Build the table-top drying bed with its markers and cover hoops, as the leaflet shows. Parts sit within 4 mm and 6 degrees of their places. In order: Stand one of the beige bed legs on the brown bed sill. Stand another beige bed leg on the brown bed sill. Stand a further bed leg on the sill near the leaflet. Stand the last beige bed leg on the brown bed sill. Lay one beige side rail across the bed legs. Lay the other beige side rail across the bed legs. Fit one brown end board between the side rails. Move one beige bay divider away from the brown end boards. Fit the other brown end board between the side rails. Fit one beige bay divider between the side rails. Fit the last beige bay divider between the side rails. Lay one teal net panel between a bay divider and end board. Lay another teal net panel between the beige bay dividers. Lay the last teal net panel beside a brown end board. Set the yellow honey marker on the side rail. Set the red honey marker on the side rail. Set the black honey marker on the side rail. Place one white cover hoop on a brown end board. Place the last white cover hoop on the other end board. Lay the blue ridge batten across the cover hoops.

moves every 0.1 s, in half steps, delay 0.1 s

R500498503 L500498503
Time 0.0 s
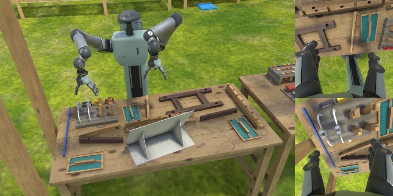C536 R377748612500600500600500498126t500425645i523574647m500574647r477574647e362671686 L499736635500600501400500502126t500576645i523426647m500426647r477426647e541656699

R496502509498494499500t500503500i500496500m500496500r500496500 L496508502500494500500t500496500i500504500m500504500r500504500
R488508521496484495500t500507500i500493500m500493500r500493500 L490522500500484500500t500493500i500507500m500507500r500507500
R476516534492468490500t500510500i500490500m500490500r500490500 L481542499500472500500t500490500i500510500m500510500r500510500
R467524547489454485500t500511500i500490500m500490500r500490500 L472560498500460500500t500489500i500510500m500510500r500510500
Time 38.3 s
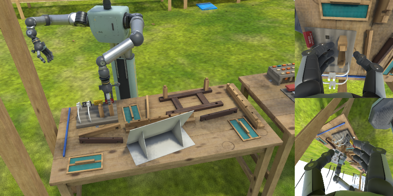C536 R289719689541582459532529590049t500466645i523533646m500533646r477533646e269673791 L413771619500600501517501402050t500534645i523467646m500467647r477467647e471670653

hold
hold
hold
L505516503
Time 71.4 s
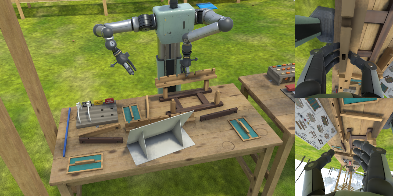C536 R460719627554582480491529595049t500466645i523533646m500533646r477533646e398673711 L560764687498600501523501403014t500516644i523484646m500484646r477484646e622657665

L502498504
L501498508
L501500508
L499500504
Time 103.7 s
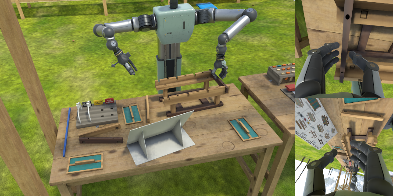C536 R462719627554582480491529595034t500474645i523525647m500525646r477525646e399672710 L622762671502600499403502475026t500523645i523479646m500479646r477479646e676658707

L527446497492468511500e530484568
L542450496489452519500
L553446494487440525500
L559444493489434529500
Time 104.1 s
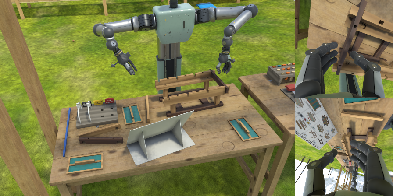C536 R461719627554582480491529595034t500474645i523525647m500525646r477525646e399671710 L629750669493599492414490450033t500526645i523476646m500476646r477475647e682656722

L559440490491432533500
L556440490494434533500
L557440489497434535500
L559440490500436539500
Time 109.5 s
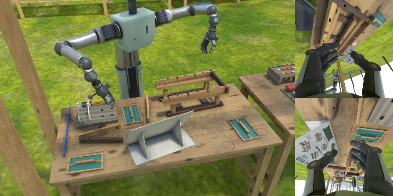C536 R425746571538593503466511593034t500474645i523525647m500525646r477525646e351668626 L602720695476582447561471427034t500527645i523475646m500476646r477475647e586671798

R446604462505528528500e540502460 Le502498497
R446604462503528527500
R446608462503528527500
R450600460500526527500
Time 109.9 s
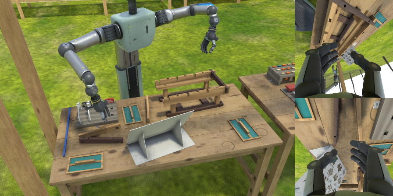C536 R413770562519598501485501599034t500474645i523525647m500525646r477525646e359668617 L602720695476582448561471427034t500527645i523475646m500476646r477475647e586671798

R454592465500524524500
R462576471499520519500
R472552480498514513500
R483530490497508508500
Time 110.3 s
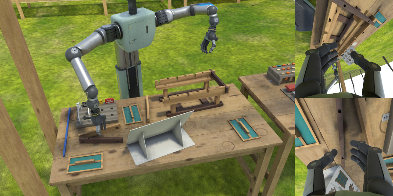C536 R404789555503600501501499600034t500474645i523525647m500525646r477525646e372672608 L602720695476582447561471427034t500527645i523475646m500476646r477475647e586671798

R492512497498504503500
R497502500
hold
hold
hold
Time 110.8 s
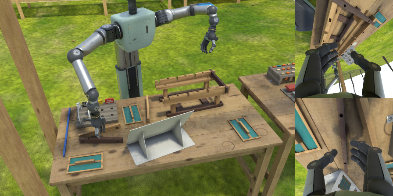C536 R403792554500600500504500600034t500474645i523525647m500525646r477525646e375674607 L602720695476582447561471427034t500527645i523475646m500476646r477475647e586671799

hold
R497498500
hold
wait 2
R495500518500492500500
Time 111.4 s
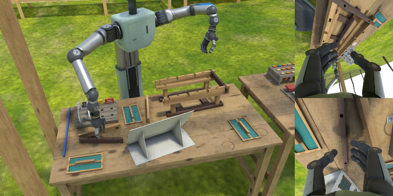C536 R402792554500600500504500600034t500474645i523525647m500525646r477525646e375674607 L602720695476582447561471427034t500527645i523475646m500476646r477475647e586671798

R491500537499482502500
R485498560500472500500
R480498577500464500500e441504542
R478498580500462500500
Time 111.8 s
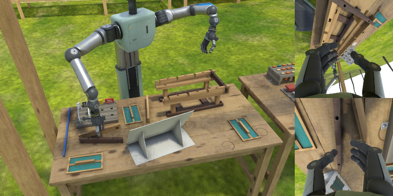C536 R401792560500600500492500600034t500474645i523525647m500525646r477525646e369673610 L602720695476582447561471427034t500527645i523475646m500476646r477475647e586671799

R480498569500466500500
R490498549501474498500
R494500530501484498500
R497500515500492500500
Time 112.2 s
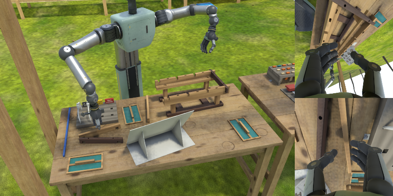C536 R397792575500600499468501595034t500474645i523525647m500525646r477525646e358674619 L602720695476582447561471427034t500527645i523475646m500476646r477475647e586671798

hold
hold
hold
R499516504
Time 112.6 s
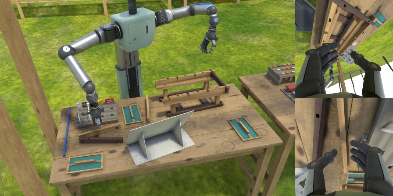C536 R397792577500600499464501593034t500474645i523525647m500525646r477525646e357674620 L602720695476582447561471427034t500527645i523475646m500476646r477475647e586671798

R499534504500498503500
R499544504
R499546502t500501500i500498499m500499500r500499500
R499538502t500504500i500494499m500496500r500496500
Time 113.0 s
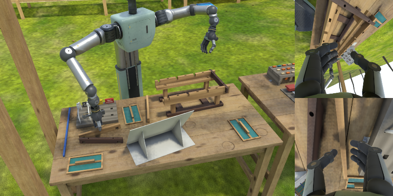C536 R397800577498600500463500593034t500474645i523525647m500525646r477525646e360675617 L602720695476582447561471427034t500527645i523475646m500476646r477475647e586671798

R499524502i500495500
R499512502t500504500i500496500m500496500r500496500
Rt500504500i500496500m500496500r500496500
Rt500504500i500495500m500496500r500496500
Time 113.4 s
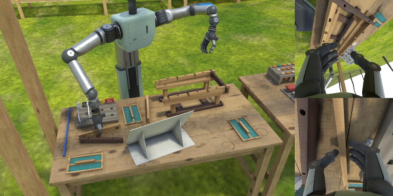C536 R396805577499600500463500593026t500478645i523520646m500521646r477521646e363678615 L602720695476582447561471427034t500527645i523475646m500476646r477475647e586671798

Rt500504500m500496500r500496500
Rt500504500i500496500m500496500r500496500
Rt500504500i500495500m500496500r500496500
Rt500504500m500496500r500496500
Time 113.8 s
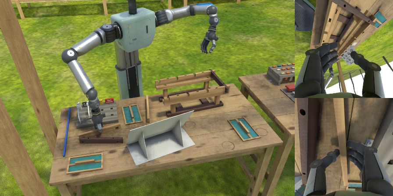C536 R397805577499600500463500593017t500482645i523515646m500516646r477517646e363678615 L602720695476582447561471427034t500527645i523475646m500476646r477475647e586671798

Rt500499500i500500501m500496500r500496500
Ri500501500m500496500r500496500
Rt500501500i500499499m500501500r500499500
Rt500513495i500493497m500496498r500496498
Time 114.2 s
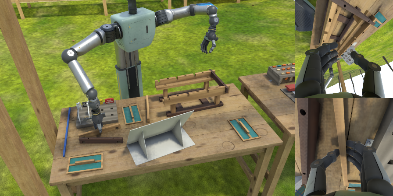C536 R397805577499600500463500593014t500481645i523514647m500513647r477513646e363678615 L602720695476582447561471427034t500527645i523475646m500476646r477475647e586671798

Rt500524489i500487495m500490496r500491496
R499496502t500531483i500483493m500484493r500486494
R499482502t500528484i500483493
R499466502t500527485r500485494
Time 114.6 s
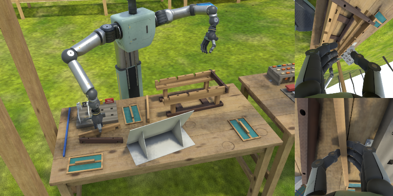C536 R396804577499600500463500593010t500485644i523513646m500513646r477513646e363678615 L602720695476582447561471427034t500527645i523475646m500476646r477475647e586671798

R500444503
R507426505500498500500m500484493
R529422518500490500500
R555426534500480500500
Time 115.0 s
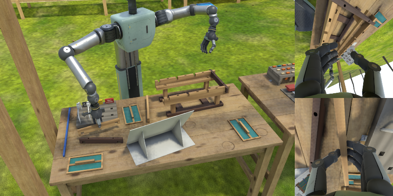C536 R398791578499600499462500593010t500485644i523513646m500513646r477513646e358674619 L602720695476582447561471427034t500527645i523475646m500476646r477475647e586671798

R581440548502470501500
R599452558502464501500
R605460559502462501500
R605460562500462503500
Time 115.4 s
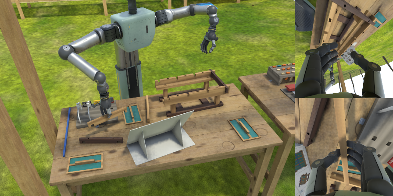C536 R416779588498600499442500581010t500485644i523513646m500513646r477513646e359672618 L602720695476582447561471427034t500527645i523475646m500476646r477475647e586671798

R605460562500462503500
R604460564502462501500
R605460562502462501500e592484445
R604462561502462501500e607470448 Le501498498
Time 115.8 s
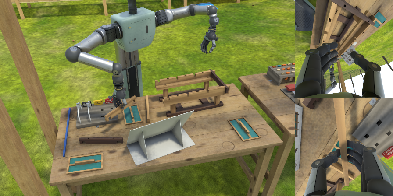C536 R440771602497600499421498561010t500485644i523513646m500513646r477513646e373671608 L602720695476582447561471427034t500527645i523475646m500476646r477475647e586671798

R605460562502462501500e622452452
R604460561502462501500e631444463
R604460561502462501500e635444475
R604460561502464501500e639446490
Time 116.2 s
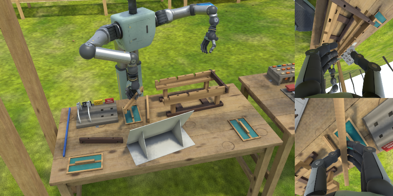C536 R463763615496600499407497536010t500485644i523513646m500513646r477513646e399662598 L602720695476582447561471427034t500527645i523475646m500476646r477475647e586671799

R604460561502462501500e634450501
R605460562502462501500e632448515
R604460561502462501500e629446529
R603460558502462501500e618458537
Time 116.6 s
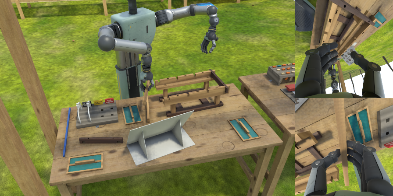C536 R486754628495600498400495508010t500485644i523513646m500513646r477513646e428651598 L603720695476582447561471427034t500527645i523475646m500476646r477475647e586671799

R601462559503464500500e606472541
R591466555503466500500
R574486545502472501500
R553508532500480500500
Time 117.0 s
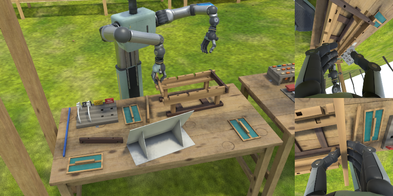C536 R508747641495600498402494481010t500485644i523513646m500513646r477513646e452643607 L603720695476582447561471427034t500527645i523475646m500476646r477475647e586671799

R527522517501490498500t500526486i500483492r500484493
R507524505501496498500
R496516499
R496504499
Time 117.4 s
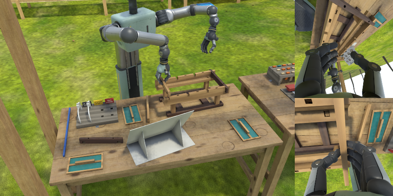C536 R514752644494600498403494474010t500485644i523513646m500513646r477513646e461646611 L603720695476582447561471427034t500527645i523475646m500476646r477475647e586671799

hold
hold
hold
hold
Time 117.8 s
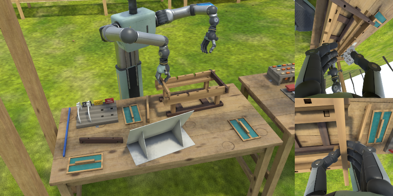C536 R514752644495600498403494475010t500485644i523513646m500513646r477513646e461646611 L603720695476582447561471427034t500527645i523475646m500476646r477475647e586671799

hold
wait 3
R494498501
hold
hold
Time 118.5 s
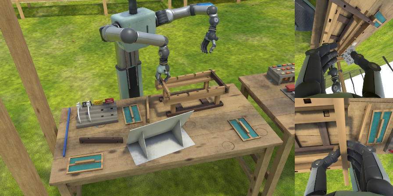C536 R513752644495600498403494475010t500485644i523513646m500513646r477513646e461646611 L603720695476582447561471427034t500527645i523475646m500476646r477475647e586671799

hold
R497510500
R499520502500502500500
R498522503
R497518500498502499500
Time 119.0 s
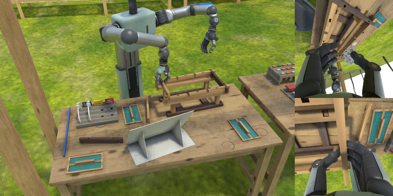C536 R513754644495600499403494475010t500485644i523512646m500513646r477513646e462648610 L602720695476582447561471427034t500527645i523475646m500476646r477475647e586671799

R497512500
R498504499
R500500500
R500500503
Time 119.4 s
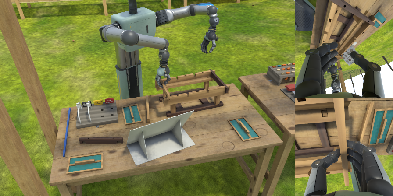C536 R514757644495600498403495476010t500485644i523513646m500513646r477513646e462650611 L603720695476582447561471427034t500527645i523475646m500476646r477475647e586671799

R499502504
R498502503
R496500502t500525487r500484492
R493500503
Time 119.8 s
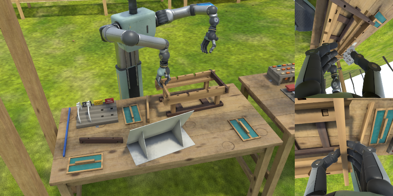C536 R514758644495600498403494476010t500485644i523512646m500513646r477513646e463651611 L603720695476582447561471427034t500527645i523475646m500476646r477475647e586671799

R493500500
R494502498
R497502498
R498504499
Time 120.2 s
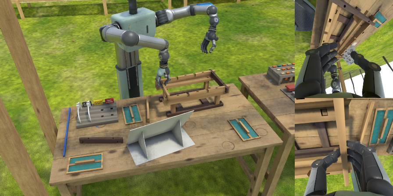C536 R513759644495600498403495476010t500485644i523512646m500513646r477512646e463651611 L603720695476582447561471427034t500527645i523475646m500476646r477475647e586671799

hold
hold
hold
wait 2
R497504500
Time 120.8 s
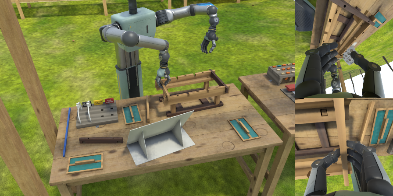C536 R514759644495600498403495476010t500485644i523512646m500513646r477512646e463651611 L603720695476582447561471427034t500527645i523475646m500476646r477475647e586671799

R497512500
R499514502
R500512503
R500508503
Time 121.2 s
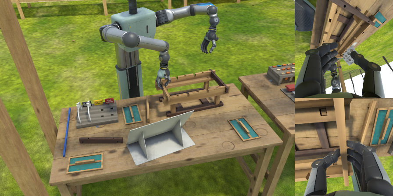C536 R514762644495600498403494476010t500485644i523512646m500513646r477512646e464653611 L603720695476582447561471427034t500527645i523475646m500476646r477475647e586671799

R499504502
hold
R493500503
R492502501
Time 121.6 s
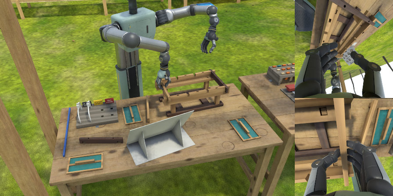C536 R514763644495600498403495476010t500485644i523512646m500512646r477512646e464654611 L603720695476582447561471427034t500527645i523475646m500476646r477475647e586671799

R488502499
R491500499
R495500497
R498500496
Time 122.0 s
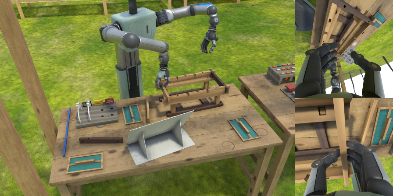C536 R513763644495600498403495476010t500485644i523512646m500512646r477512645e464654610 L603720695476582447561471427034t500527645i523475646m500476646r477475647e586671799

R500500497
R502500501
R502500504
hold
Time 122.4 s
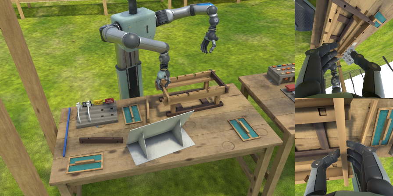C536 R514764644495600498403494476010t500485644i523512646m500512646r477512645e464655611 L602720695476582447561471427034t500527645i523475646m500476646r477475647e586671799

R499498504
R495498504
R493500503
R491500499
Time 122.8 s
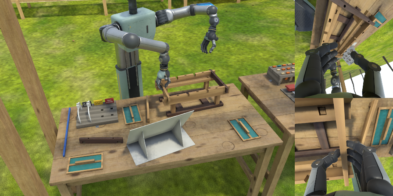C536 R514764644495600498403495476010t500485644i523512646m500512646r477512645e464655611 L603720695476582447561471427034t500527645i523475646m500476646r477475647e586671799

R491500499
R496502499
R498504499
hold
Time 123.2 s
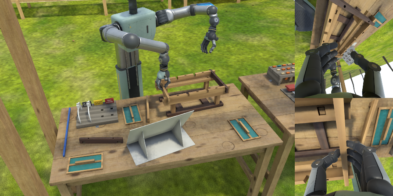C536 R513765644495600498403495476010t500485644i523512646m500512646r477512645e464655610 L603720695476582447561471427034t500527645i523475646m500476646r477475647e586671799

hold
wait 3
R499506502
R499514502
R499516502
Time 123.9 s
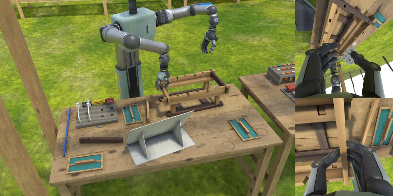C536 R514766644495600498403494476010t500485644i523512646m500512646r477512645e464656611 L603720695476582447561471427034t500527645i523475646m500476646r477475647e586671799

R499512502
R499506502t500525488i500482492m500483492
hold
hold
hold
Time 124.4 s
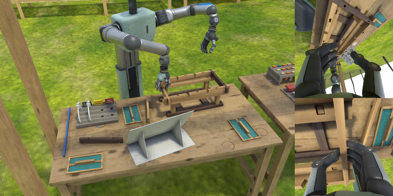C536 R514768644495600498403495476010t500485644i523512646m500512646r477512645e465658611 L602720695476582447561471427034t500527645i523475646m500476646r477475647e586671799

hold
R497492500
R497484500
R499482502
R499482502
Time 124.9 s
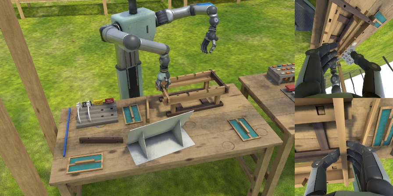C536 R514767644495600498403494476010t500485644i523512646m500512646r477512645e465657611 L603720695476582447561471427034t500527645i523475646m500476646r477475647e586671799

hold
R497494500
hold
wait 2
R499484502e500484503
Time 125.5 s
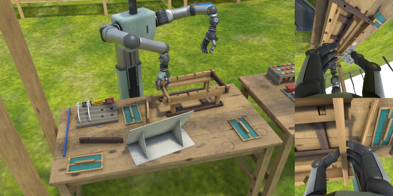C536 R514765644495600498403494476010t500484644i523512646m500512646r477512645e464656611 L603720695476582447561471427034t500527645i523475646m500476646r477475647e586671799

R499468502
R497460500
R496460499
R497458500
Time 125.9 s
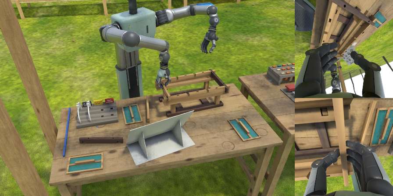C536 R514760644495600498403495476010t500484644i523512646m500512646r477512645e464651611 L603720695476582447561471427034t500527645i523475646m500476646r477475647e586671799

R496452499
R489450492500508500500
R479454478501516498500
R459480454501532498500
